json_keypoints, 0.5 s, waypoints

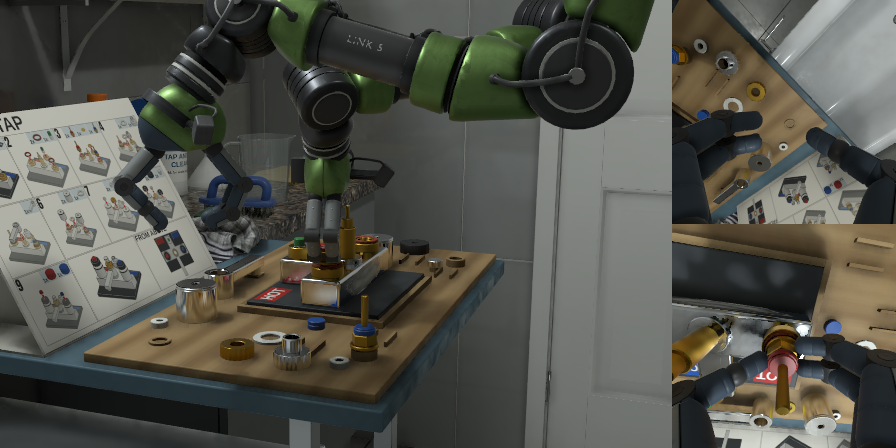R 476 73 81, 0 1 -100, -24 97 1, 22, tips 0 -22 129, 12 18 130, -12 17 130. L 549 304 163, -1 0 -100, 77 64 0, 38, tips 0 28 129, 12 -27 131, -12 -27 131. Base. Camera 52 1174 379, 34 -92 -21, -94 -35 0
{"right": {"points": [476.5, 71.7, 201.0, 481.3, 52.5, 80.8, 471.3, 93.1, 81.2], "thumb": [0.0, -21.5, 128.7], "index": [11.5, 17.7, 130.1], "middle": [-11.5, 16.9, 129.7]}, "left": {"points": [549.8, 303.9, 283.2, 571.3, 322.6, 163.1, 527.0, 285.4, 163.3], "thumb": [0.0, 28.2, 129.3], "index": [11.5, -26.8, 130.6], "middle": [-11.5, -26.6, 130.5]}, "base": [0.0, 0.0, 0.000]}

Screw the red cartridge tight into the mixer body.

{"right": {"points": [475.8, 71.8, 200.9, 499.9, 70.2, 80.9, 451.4, 73.1, 80.9], "thumb": [0.0, -23.7, 128.8], "index": [11.5, 19.7, 130.6], "middle": [-11.5, 19.7, 130.1]}, "left": {"points": [549.5, 303.8, 283.4, 571.1, 322.6, 163.3, 526.8, 285.3, 163.5], "thumb": [0.0, 28.3, 129.2], "index": [11.5, -26.6, 130.5], "middle": [-11.5, -27.3, 130.4]}, "base": [0.0, -0.1, 0.000]}
